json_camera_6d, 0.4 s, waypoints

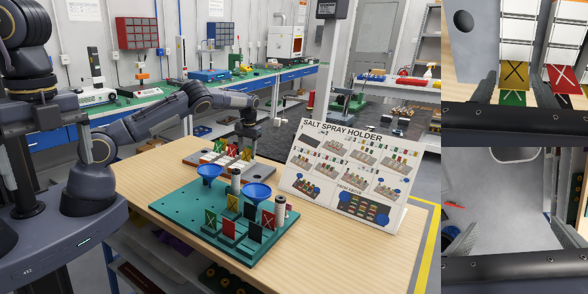R -282 35 482, -1 92 39, 65 -29 70, 110. L 118 18 1275, 1 91 40, -81 -23 53, 55. Base. Camera 601, 0 -92 -39
{"right": {"position": [-0.282, 0.035, 0.482], "rotation": [-0.762, -0.255, 0.596, 0.648, -0.292, 0.704], "gripper": 0.110}, "left": {"position": [0.118, 0.018, 1.275], "rotation": [-0.581, 0.332, -0.743, -0.814, -0.230, 0.534], "gripper": 0.055}, "base": [0.000, 0.000, 0.000]}

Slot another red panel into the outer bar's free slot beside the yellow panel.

{"right": {"position": [-0.282, 0.035, 0.482], "rotation": [-0.762, -0.254, 0.596, 0.648, -0.293, 0.703], "gripper": 0.110}, "left": {"position": [0.122, -0.002, 1.272], "rotation": [-0.581, 0.331, -0.744, -0.814, -0.229, 0.534], "gripper": 0.055}, "base": [0.000, 0.000, 0.000]}
